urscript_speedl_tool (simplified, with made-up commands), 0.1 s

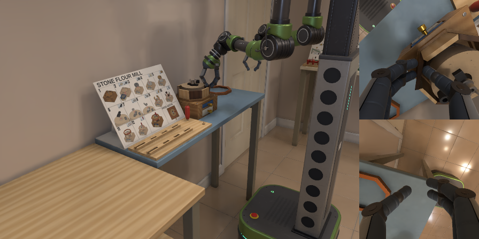R 450 425 1863, 0 100 0, 96 0 -26, 26, tips 0 -22 146, 12 20 147, -12 21 147. L 142 417 1488, -9 100 2, -98 -8 -16, 8, tips 0 14 146, 12 -11 147, -12 -11 147. Base. Camera 1387, -1 38 92, 100 3 0

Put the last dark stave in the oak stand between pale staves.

right: speedl(in_tool([0.000, 0.000, 0.000, 0.00, 0.00, 0.00]), a=5)
right: rq_move(203)
right: set_thumb([0.000, 0.000, 0.000])
right: set_index([0.000, 0.000, 0.000])
right: set_middle([0.000, 0.000, 0.000])
left: speedl(in_tool([0.007, 0.012, -0.023, 0.00, 0.00, 0.00]), a=5)
left: rq_move(231)
left: set_thumb([0.000, 0.000, 0.000])
left: set_index([0.000, -0.017, -0.001])
left: set_middle([0.000, 0.000, 0.000])
set_base([0.000, 0.000, 0.00])
